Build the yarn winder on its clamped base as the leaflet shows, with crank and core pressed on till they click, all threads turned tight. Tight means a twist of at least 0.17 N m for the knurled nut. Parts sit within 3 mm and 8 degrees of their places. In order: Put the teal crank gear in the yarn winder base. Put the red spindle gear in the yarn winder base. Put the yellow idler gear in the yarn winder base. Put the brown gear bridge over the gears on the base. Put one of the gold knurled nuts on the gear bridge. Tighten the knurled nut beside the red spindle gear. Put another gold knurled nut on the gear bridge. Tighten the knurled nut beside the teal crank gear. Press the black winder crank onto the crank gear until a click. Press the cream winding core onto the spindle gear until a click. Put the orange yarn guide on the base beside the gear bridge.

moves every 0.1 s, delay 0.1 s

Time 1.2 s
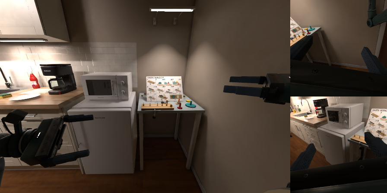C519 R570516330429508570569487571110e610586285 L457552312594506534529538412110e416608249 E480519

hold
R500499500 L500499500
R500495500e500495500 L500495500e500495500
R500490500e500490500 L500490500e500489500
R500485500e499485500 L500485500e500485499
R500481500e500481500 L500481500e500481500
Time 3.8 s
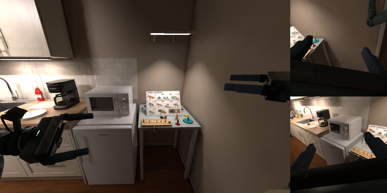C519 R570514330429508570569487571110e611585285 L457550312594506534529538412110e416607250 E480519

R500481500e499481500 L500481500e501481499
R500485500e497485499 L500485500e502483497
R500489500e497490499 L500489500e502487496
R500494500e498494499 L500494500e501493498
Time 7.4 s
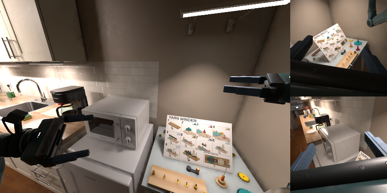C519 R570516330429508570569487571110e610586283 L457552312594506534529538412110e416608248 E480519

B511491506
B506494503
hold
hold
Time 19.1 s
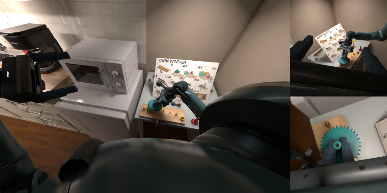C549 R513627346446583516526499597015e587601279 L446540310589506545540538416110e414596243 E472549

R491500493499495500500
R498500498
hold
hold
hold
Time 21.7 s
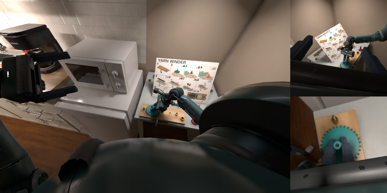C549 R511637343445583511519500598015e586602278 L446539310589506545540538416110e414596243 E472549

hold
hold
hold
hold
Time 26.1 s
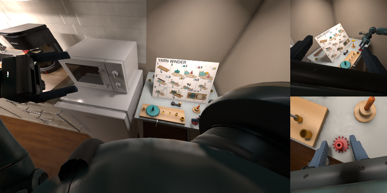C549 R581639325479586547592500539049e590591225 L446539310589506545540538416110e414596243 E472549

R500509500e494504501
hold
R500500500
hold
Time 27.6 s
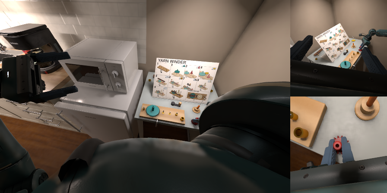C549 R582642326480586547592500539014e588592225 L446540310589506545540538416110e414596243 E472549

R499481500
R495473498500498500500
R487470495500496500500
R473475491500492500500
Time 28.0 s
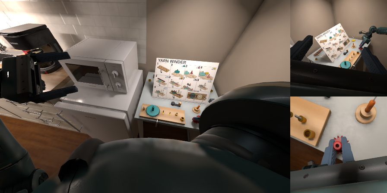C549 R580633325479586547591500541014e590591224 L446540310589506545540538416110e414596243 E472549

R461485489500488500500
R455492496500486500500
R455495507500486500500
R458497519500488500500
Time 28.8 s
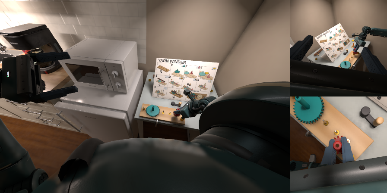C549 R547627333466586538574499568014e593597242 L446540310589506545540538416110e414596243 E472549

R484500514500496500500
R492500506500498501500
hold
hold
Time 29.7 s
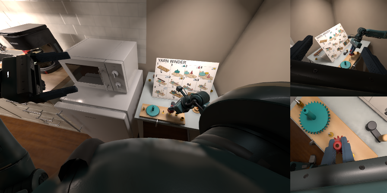C549 R541628338463586536570500571014e592600253 L446540310589506545540538416110e414596243 E472549

R500506499
R500506500
R500506500
R500505500
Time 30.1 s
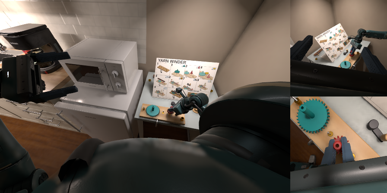C549 R541630338463586536570500571014e591600252 L446540310589506545540538416110e414596243 E472549

R500505500
R500506500e496503498
R500506500
R500506500
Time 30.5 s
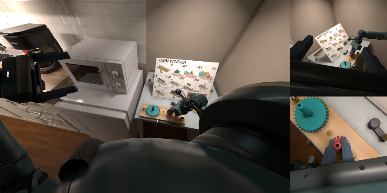C549 R541633338463586536570500571014e590600251 L446539310589506545540538416110e414596243 E472549

R500506500
R500506500
R500505500
R500505500
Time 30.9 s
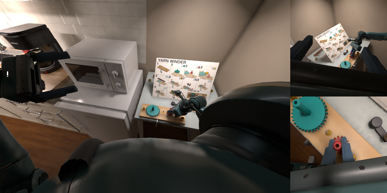C549 R541635338463586536570500571014e590601250 L446539310589506545540538416110e414596243 E472549

R500506500
R500506500
R500506500
R500500500
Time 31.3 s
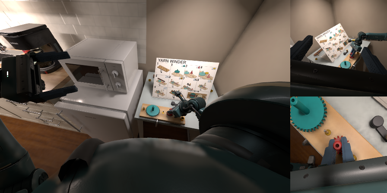C549 R541637338463586536570500571014e590601250 L446539310589506545540538416110e414596243 E472549

hold
hold
hold
hold
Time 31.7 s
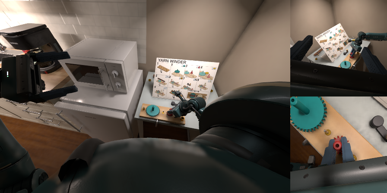C549 R541637338463586536570500571014e590601250 L446539310589506545540538416110e414596243 E472549

hold
R500500500500500500524
hold
hold
hold
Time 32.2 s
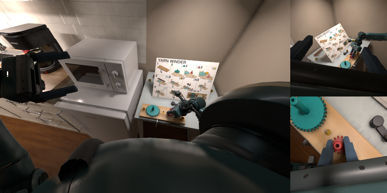C549 R541637338463586536570500571029e590601250 L446539310589506545540538416110e414596243 E472549

hold
hold
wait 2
R500491500
R500481500
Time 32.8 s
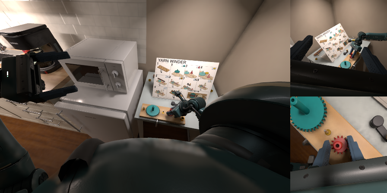C549 R541636338463586536570500571038e590601250 L446539310589506545540538416110e414596243 E472549

R500472500
R500467501500500500539
R500471501
R500481500
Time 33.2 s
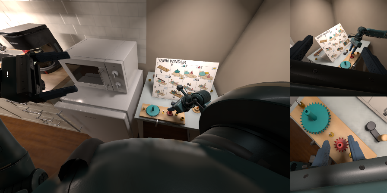C549 R541624338463586536570500571045e592600253 L446539310589506545540538416110e414596243 E472549

R500490500
hold
hold
hold
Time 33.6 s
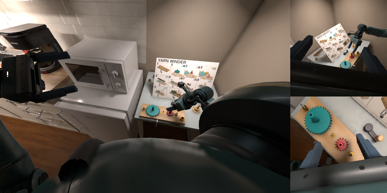C549 R541620338464586536570500571077e593599256 L446539310589506545540538416110e414596243 E472549

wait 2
R502501501500500499500
R511503504500499497500e500500502
R528506510500497493500e503498504
R548508515499495489500e508495507
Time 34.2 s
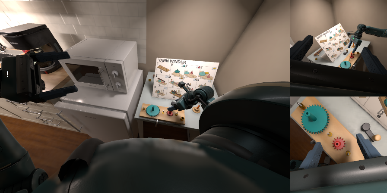C549 R544621339466587536569498572077e593599256 L446539310589506545540538416110e414596243 E472549

R564507518498493487500e512492510
R574502518498491486500e513490511
R578497515498490487500e514488511
R576492511498491490500e514488511
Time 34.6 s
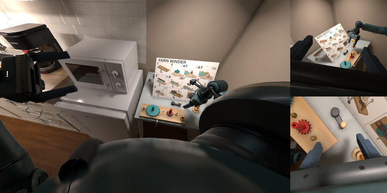C549 R572623347479593531559487580077e598596260 L446539310589506545540538416110e414596243 E472549

R567489506498492493500e512489510
R553488503499492495500e510490508
R537490501500494497500e507493506
R521494500500497498500e504496503
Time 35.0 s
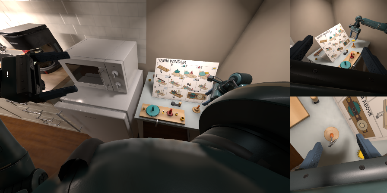C549 R598618350484595527547484587077e603591264 L446539310589506545540538416110e414596243 E472549

R508497500500499499500
R501499500
hold
hold
R506504502498498499500
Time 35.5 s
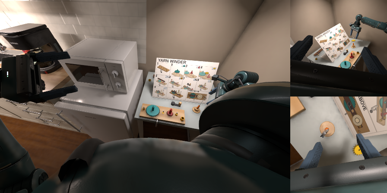C549 R602617350484595526545483588077e604590265 L446539310589506545540538416110e414596243 E472549

R514509504496496497500
R524515507494494495500
R530520509492492494500
R534521511492491493500
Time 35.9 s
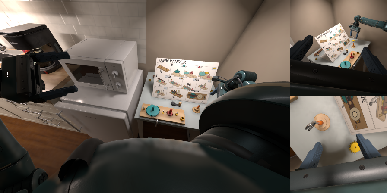C549 R609622352488597519538487592077e607587268 L446539310589506545540538416110e414596243 E472549

R535521511492491493500e508483526
R533520510492491493500e505484527
R531518509492491493500e503485527
R524513506494494494500
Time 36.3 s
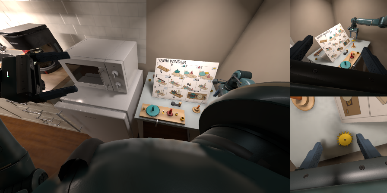C549 R624631357496600505524496597077e610579279 L446539310589506545540538416110e414596243 E472549

R516508504496496496500
R508504502
hold
hold
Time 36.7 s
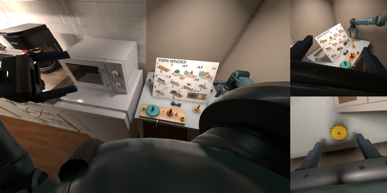C549 R630634359500600500519500598077e611575286 L446539310589506545540538416110e414596243 E472549

hold
R499507500
R499515501
R500521501
R500523501
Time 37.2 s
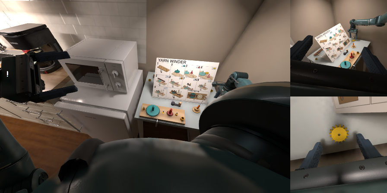C549 R629637359500600500519500598077e610576287 L446539310589506545540538416110e414596243 E472549

R500520500
R500514499
R500507500
hold
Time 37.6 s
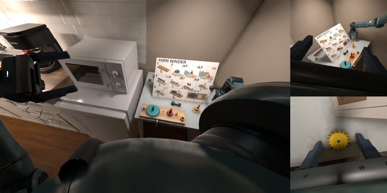C549 R629646359500600500519500598077e608578288 L446539310589506545540538416110e414596243 E472549

R500500500
hold
R500500500500500500460
R500503500500500500460
R501505499500500500460
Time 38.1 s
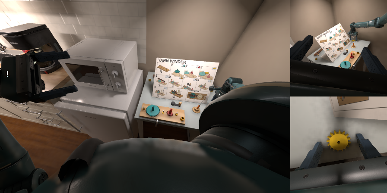C549 R629646359500600500519500598076e608578288 L446539310589506545540538416110e414596243 E472549

R501503499500500500460
R501501500500500500460
R500500500500500500490
R500500500500500500490
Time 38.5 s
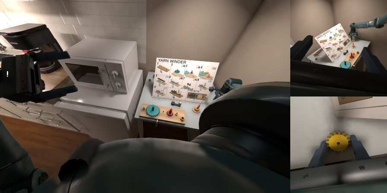C549 R630648359500600500519500598051e607579289 L446539310589506545540538416110e414596243 E472549

R500500500500500500490
R500500500500500500490
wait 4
R500488501
R499476501e505495495
R492466501500500503500e506494495
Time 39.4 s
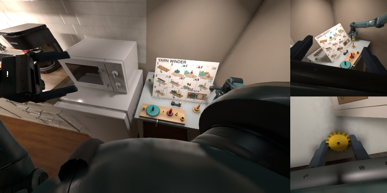C549 R630644359500600500519500598051e608578288 L446539310589506545540538416110e414596243 E472549

R482462501499499506500e506493496
R469461503498499510500e503495501
R458464504498499513500
R454466505498498515500
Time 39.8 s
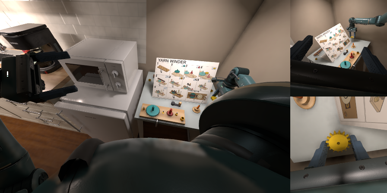C549 R620628360490599499518503598051e610576287 L446539310589506545540538416110e414596243 E472549

R453465505498498515500e502490508
R453465505498498515500e508481507
R454465504498498515500e511475507
R454465504498498515500e509476508
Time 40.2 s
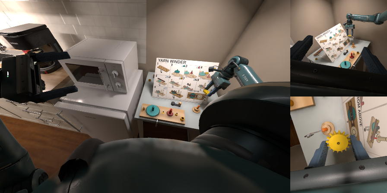C549 R600613361469595495513510599051e611572289 L446539310589506545540538416110e414596243 E472549

R454465505498499515500e506477510
R453465505497499516500e503481511
R453464505498499516500e499488513
R453465504498498515500
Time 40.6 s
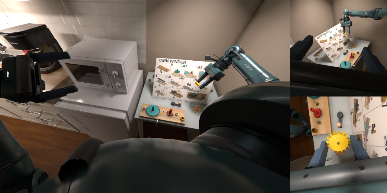C549 R580598362449586490507516598051e614562294 L446539310589506545540538416110e414596243 E472549

R452468503498498513500
R450477499499499509500
R449489495
R453508489501501497500
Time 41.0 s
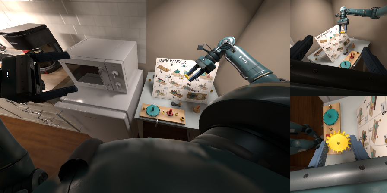C549 R558586362438577486502519598051e612560299 L446539310589506545540538416110e414596243 E472549

R461525484502502491500
R471536481503503486500
R479542481503503483500
R484543482503502482500
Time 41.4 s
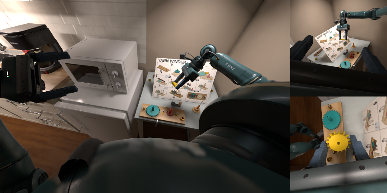C549 R543597355450586490507515599051e612561299 L446539310589506545540538416110e414596243 E472549

R485543482503502482500
R485542481503502482500
R485542480503503482500
R486540481503503482500
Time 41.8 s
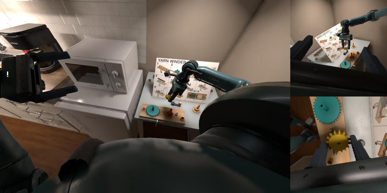C549 R537616346475597495514508599051e609564301 L446539310589506545540538416110e414596243 E472549

R487538482503502483500
R489529487502501487500
R493520491502501491500
R497510495
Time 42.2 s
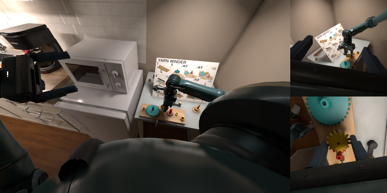C549 R531631340497600500518501598051e600576304 L446539310589506545540538416110e414596243 E472549

R499503498500500499500
hold
hold
R500501500
R500503499
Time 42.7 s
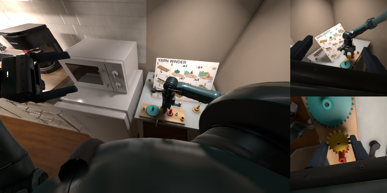C549 R531632339500600500518500598051e598578304 L446539310589506545540538416110e414596243 E472549

R500505499
R500506499
R500506499
R500506500
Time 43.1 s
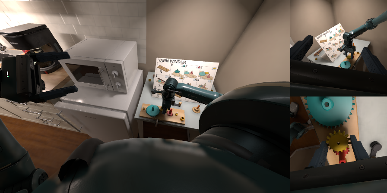C549 R531634338500600500518500598051e598578304 L446539310589506545540538416110e414596243 E472549

R500506500
R500505500
R500505500
R500506500
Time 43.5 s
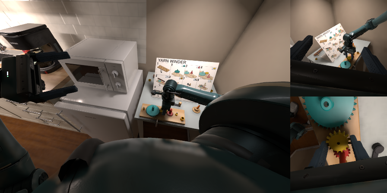C549 R531637338499600500518500598051e597579303 L446539310589506545540538416110e414596243 E472549

R500506500
R500506500
R500506500e497506497
R499506500e497506497
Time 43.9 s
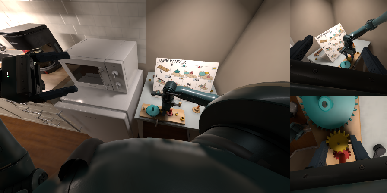C549 R531639338499600500518500598051e597580303 L446539310589506545540538416110e414596243 E472549

R500500500
hold
hold
hold
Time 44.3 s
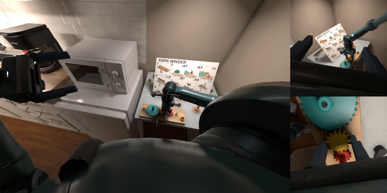C549 R531640338499600500518500598051e597581302 L446539310589506545540538416110e414596243 E472549

hold
hold
hold
R500500500500496499500
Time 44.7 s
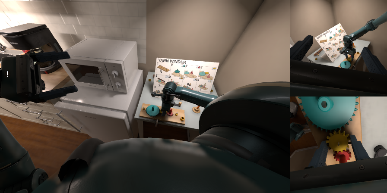C549 R531640338499600500518500598051e597581302 L446539310589506545540538416110e414596243 E472549

R499502500500491499500
R500503501500487500500
R500503500500486501500
R500502500500494500500
